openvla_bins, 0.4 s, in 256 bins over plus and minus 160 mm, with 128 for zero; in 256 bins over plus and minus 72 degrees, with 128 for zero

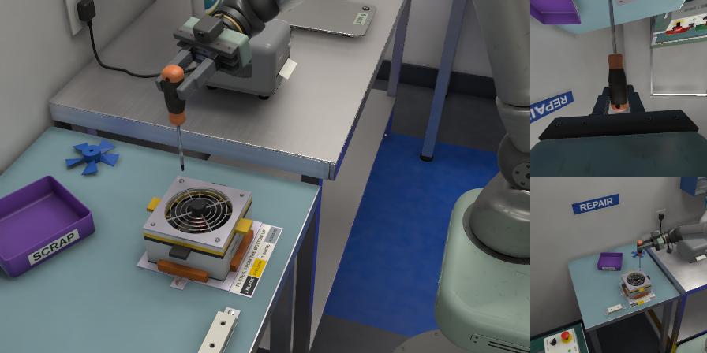R -133 -133 947, -55 69 -46, 82 37 -43, 30. Base. Camera 1586, 0 -76 -65

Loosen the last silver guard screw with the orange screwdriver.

125 134 140 128 135 134 0 128 128 128
